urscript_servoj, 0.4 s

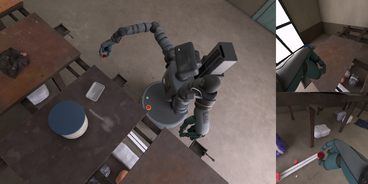R joints 93 72 -89 93 -87 51 -140, 522 -281 517, 4 46 -89, 99 -17 -4, 5, tips 14 40 124, 21 80 126, 5 40 64, -9 38 59, -21 38 55. L joints 161 0 48 24 -125 -116 35, 220 395 1007, 39 18 -90, 29 -95 -6, 0, tips 14 -39 123, 19 -49 125, 7 -43 68, -10 -41 61, -22 -40 55. Torso joints 224. Camera 497 487 1665, -16 -37 -91, -99 7 15
servoj([1.6219, 1.2610, -1.5454, 1.6225, -1.5222, 0.8931, -2.4509]) # right
rq_move(243) # right
set_thumb([0.014, 0.040, 0.124]) # right
set_index([0.021, 0.080, 0.126]) # right
set_middle([0.005, 0.040, 0.064]) # right
set_ring([-0.009, 0.038, 0.059]) # right
set_little([-0.021, 0.038, 0.055]) # right
servoj([2.8116, -0.0079, 0.8308, 0.4147, -2.1754, -2.0291, 0.6039]) # left
rq_move(255) # left
set_thumb([0.014, -0.039, 0.123]) # left
set_index([0.019, -0.049, 0.125]) # left
set_middle([0.007, -0.043, 0.068]) # left
set_ring([-0.010, -0.041, 0.061]) # left
set_little([-0.022, -0.040, 0.055]) # left
set_torso([0.224])

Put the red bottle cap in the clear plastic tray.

servoj([1.6117, 1.2646, -1.5488, 1.6251, -1.5249, 0.8807, -2.4525]) # right
rq_move(255) # right
set_thumb([0.015, 0.043, 0.123]) # right
set_index([0.021, 0.077, 0.126]) # right
set_ring([-0.010, 0.038, 0.059]) # right
set_little([-0.020, 0.038, 0.055]) # right
servoj([2.7801, -0.0471, 0.8543, 0.5176, -2.2157, -1.9915, 0.5619]) # left
set_thumb([0.014, -0.042, 0.122]) # left
set_index([0.018, -0.051, 0.125]) # left
set_ring([-0.010, -0.041, 0.062]) # left
set_little([-0.021, -0.040, 0.056]) # left
set_torso([0.266])
